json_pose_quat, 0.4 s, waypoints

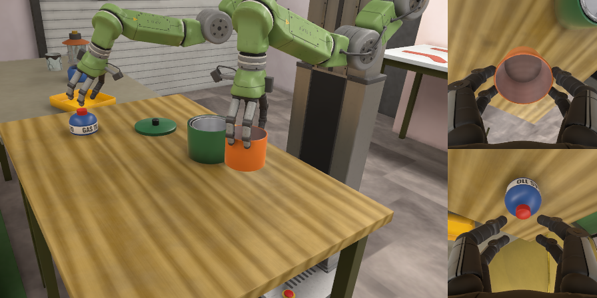R 592 -417 117, 28 -36 -89, 78 62 0, 46, tips 19 -31 146, 18 31 146, -18 31 147, -18 -31 146. L 422 137 153, 0 0 -100, -88 -47 0, 84, tips 19 52 147, 18 -48 147, -18 -48 147, -18 51 147. Camera 970 698 490, -59 -68 -44, -77 64 4
{"right": {"position": [0.592, -0.417, 0.117], "rotation": [0.209, 0.423, 0.876, -0.104], "gripper": 0.046, "thumb": [0.019, -0.031, 0.146], "index": [0.018, 0.031, 0.146], "middle": [-0.018, 0.031, 0.147], "ring": [-0.018, -0.031, 0.146]}, "left": {"position": [0.422, 0.137, 0.153], "rotation": [0.003, -0.857, 0.515, 0.000], "gripper": 0.084, "thumb": [0.019, 0.052, 0.147], "index": [0.018, -0.048, 0.147], "middle": [-0.018, -0.048, 0.147], "ring": [-0.018, 0.051, 0.147]}}

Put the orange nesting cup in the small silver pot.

{"right": {"position": [0.593, -0.417, 0.117], "thumb": [0.019, -0.031, 0.147], "index": [0.018, 0.032, 0.147], "ring": [-0.018, -0.031, 0.147]}, "left": {"position": [0.394, 0.026, 0.192], "rotation": [0.000, -0.858, 0.514, 0.001], "gripper": 0.069, "thumb": [0.019, 0.046, 0.148], "index": [0.018, -0.033, 0.146], "middle": [-0.018, -0.033, 0.147], "ring": [-0.018, 0.032, 0.146]}}
